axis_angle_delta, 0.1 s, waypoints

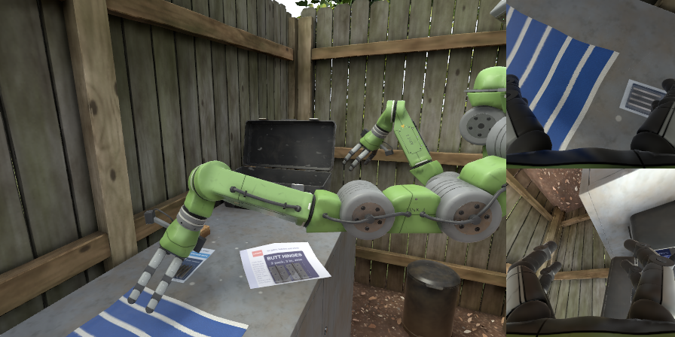R 464 -371 156, 52 -23 -82, 36 93 -4, 99, tips 18 -58 147, 18 58 147, -18 58 147, -18 -58 146. L 746 471 44, 42 28 -86, 41 -91 -9, 126, tips 18 101 127, 18 -102 129, -18 -102 129, -18 102 129. Camera 292 887 427, 45 -86 -23, -89 -45 -3

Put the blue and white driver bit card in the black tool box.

right position: 0.0 0.0 0.0; gripper: 9.9; thumb: 0.0 -0.1 0.0; index: 0.0 0.0 0.0; middle: 0.0 0.0 0.0; ring: 0.0 0.0 0.0
left position: 0.0 0.0 -2.2; rotation: 0.63 -0.17 -0.76 0.4; thumb: 0.0 0.0 0.0; index: 0.0 0.1 0.1; middle: 0.0 0.1 0.1; ring: 0.0 -0.1 0.1
